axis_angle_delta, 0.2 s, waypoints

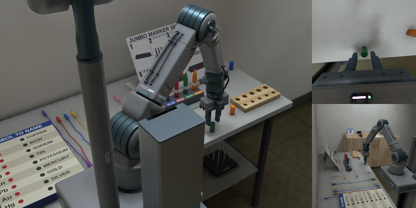R 217 -471 56, 0 1 -100, -4 -100 -1, 37. Base. Camera -733 430 1055, 68 -45 -58, -56 -83 -2

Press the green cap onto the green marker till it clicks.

position: -0.1 -0.1 -2.5; rotation: -0.91 -0.26 -0.32 0.1
base: 0.0 0.0 0.0
